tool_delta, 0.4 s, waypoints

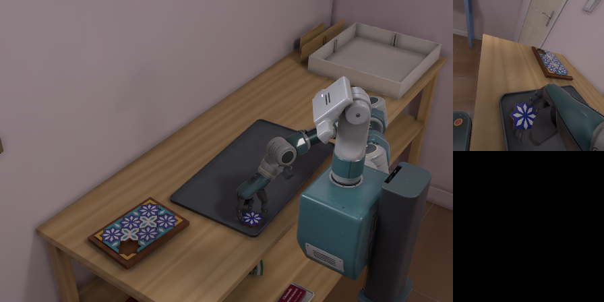R 76 1230 1399, 4 98 -20, -96 -2 -28, 35, tips 15 11 125, 15 78 126, 6 44 72, -10 40 64, -21 39 58. Base. Camera 2091, 0 58 82, 100 0 0

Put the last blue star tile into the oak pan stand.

R509529469499500505485t500513499i501488498m500500495r500500496l501500496
